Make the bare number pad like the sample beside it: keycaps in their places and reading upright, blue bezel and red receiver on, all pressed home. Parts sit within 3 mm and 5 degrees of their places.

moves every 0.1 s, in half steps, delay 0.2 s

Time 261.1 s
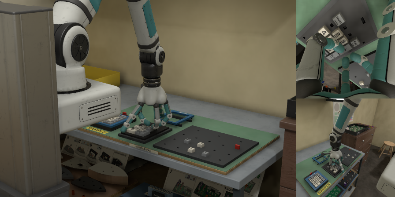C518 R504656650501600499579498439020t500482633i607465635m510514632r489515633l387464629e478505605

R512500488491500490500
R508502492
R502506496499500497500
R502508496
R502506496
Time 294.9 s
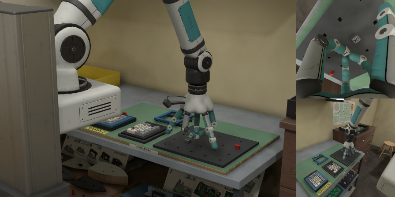C518 R537653623500600500574500567015t500485633i594470644m510513633r491513633l401468640e496505589

R408494555500576500500
R409498553502576501500
R409500553502576501500
R409500553502576501500
R410502554502574501500
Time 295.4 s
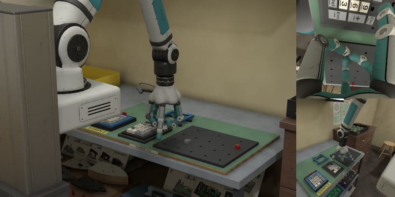C518 R512651639501600499600499502015t500485633i594470644m510513633r491513633l401468640e483500597

R414504551501572503500
R429508540501560503500
R450510527502542501500
R475508513502522501500
R492504503
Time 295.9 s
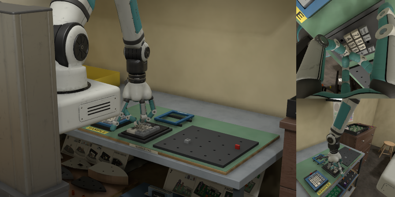C518 R489653652500600499582499443015t500485633i594470644m510513633r491513633l401467640e470501605

R501502498
hold
hold
hold
R500502496t500507495m496495496r505494495
R502506496t500508494m495494495r505493494
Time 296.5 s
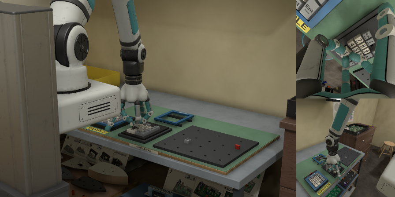C518 R487654654500600500579500438015t500485633i594470644m510513633r491513633l401468640e469503607

R501508498500502500500
R501508498
R499506497
R499504497
R499506497
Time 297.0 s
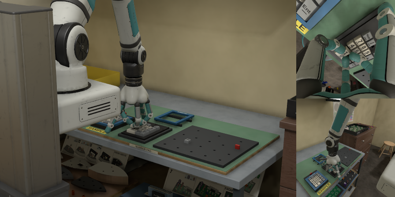C518 R488656653500600500578500438015t500485633i594470644m510513633r491513633l401468640e470504608

R501506498
R502508496
R500510496
R500510496
R500510496
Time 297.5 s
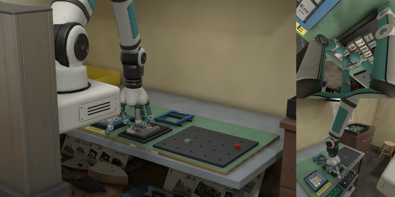C518 R488658653500600500578500438015t500485633i594470644m510513633r491513633l401468640e470505609

hold
R500510496
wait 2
R499504497t500504498m497497498r503496498
R499498497t500500501m500499500r500499500
Rt500499500m500501500r500501500
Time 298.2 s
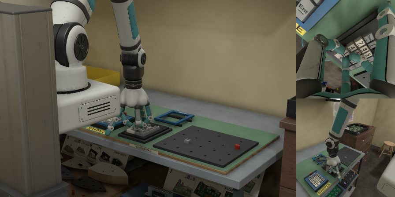C518 R488658653500600500578500438015t500485632i594470644m510513632r491513633l401468640e470505609

R499496497m501501500r499501500
R499492497t500498500m501502500r499502500
R501488498t500498500i502499499r499501500l498499499
Ri507498495l495498496
Ri510497493l494498495
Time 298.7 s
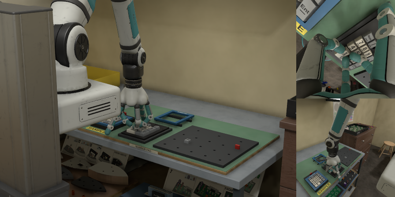C518 R487657653500600500578500438018t500483633i594469643m510514633r490514633l401467640e470505609

Ri510497493l495499496
Ri512496491l489497491
R499496497i509497492l490497492
R501492498i507498494
R502488494499500497500i503499497
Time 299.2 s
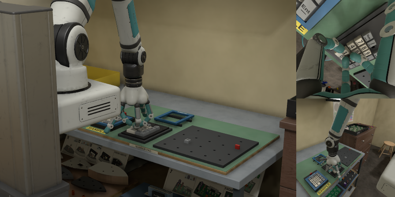C518 R487657653500600500578500438019t500482633i608465634m511515633r490514633l395466636e470504609

R506490490496500494500i504499496l497499497
R512494486491500490500i502499497
R515498485489500489500i503499497
R512500486491500490500i502499498
R508506492
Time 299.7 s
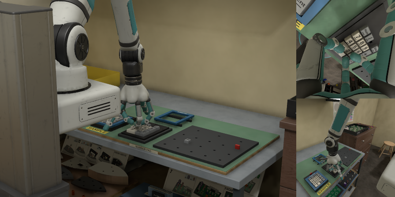C518 R490655651505600495578493438019t500482633i610464632m511515633r490514633l388463629e469503608

R502510496499500497500i503499497
R500512500
R497512501
R498514499t500498502
R500516496t500496503
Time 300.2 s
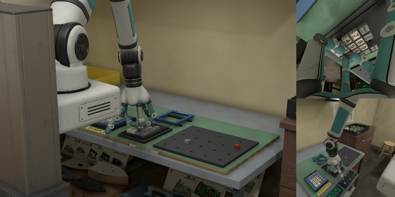C518 R491657651509599492578488438018t500484630i611464631m511515633r490514633l387463629e468505610

R500516494t500495505
R500514494t500494506
Rt500494506
Rt500494507
Rt500493508
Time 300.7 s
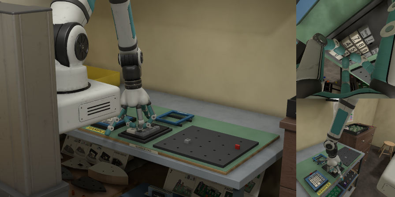C518 R491658651509599493578489438018t500485629i611464631m510515632r490514632l387463629e469506611

hold
Rt500492508r499501501
R500508494t500491509m500500501
R500492494
R503476493t500490509
R517470485500500500500
R537472474502498501500t500500499m500500499
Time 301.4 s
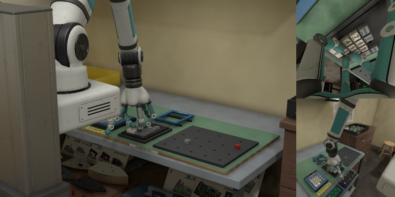C518 R491657651509599493578488438021t500480635i611464631m511515633r489515633l387463629e469505610

R566478461503500503500t500505495r500500499
R589484448504500506500t500506494
R597492443506500507500
R600496442506500507500t500502498
R599500444504500506500
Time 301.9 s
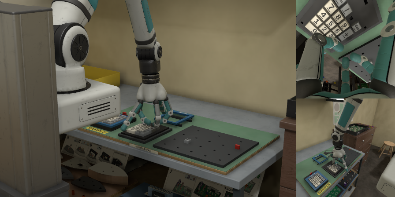C518 R507651642505600495578493438021t500480634i611464630m510515632r489515632l387463629e476501602

R592500445505500504500
R572500457504500502500
R550500469502500501500
R526500485
R509498495500500500500
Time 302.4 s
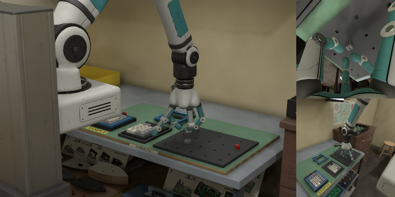C518 R531652629500600500578500438020t500482632i612464630m510515632r489515632l387463629e490502592

R499498497
hold
R498500499
R498508499
R498518499
R499524497
